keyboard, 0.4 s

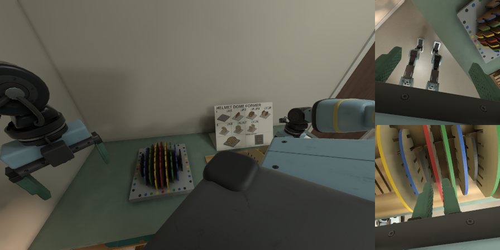R 476 470 451, 0 100 0, 99 0 17, 16. L -260 266 181, 0 100 0, 66 0 75, 110. Base. Head -49 34. Camera 624, 0 56 83, 100 0 0

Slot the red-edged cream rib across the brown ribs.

R> d1 f15
